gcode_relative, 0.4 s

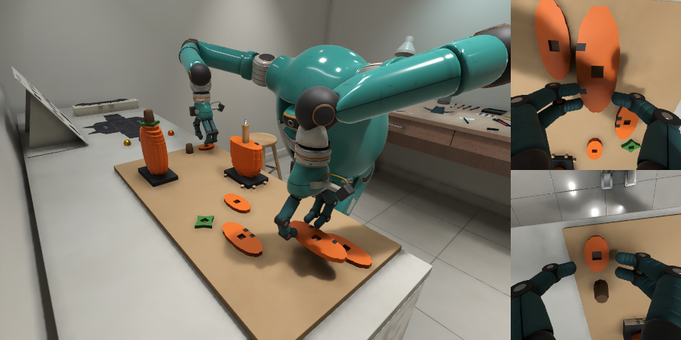R 376 -236 844, 0 1 -100, 6 100 0, 51, tips 0 -35 132, 12 33 133, -12 34 133. L 502 356 864, 1 0 -100, 100 -1 1, 39, tips 0 29 130, 12 -28 131, -12 -24 131. Base. Camera 853 632 1206, -57 -69 -44, -77 63 1

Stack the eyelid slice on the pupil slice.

T2 G91 G1 X-24.5 Y-85.3 Z61.2 A0.0 B0.0 C0.0 S23.9
T2 M100 (thumb) 0.0 -1.1 -0.8
T2 M100 (middle) 0.0 1.0 -0.3
